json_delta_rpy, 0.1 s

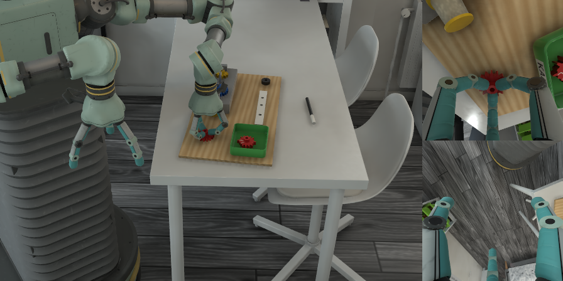R 484 26 218, 0 0 -100, 0 100 0, 142, tips 0 -82 147, 71 41 147, -71 41 147. L 321 396 16, 0 0 -100, 63 78 0, 14, tips 0 14 130, 13 -8 130, -13 -7 130. Camera 1494 -385 1030, -67 45 -59, 56 83 1

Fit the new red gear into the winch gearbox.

{"left": {"position": {"x": 0.1, "y": 0.0, "z": 3.6}, "grip": 0.00}}
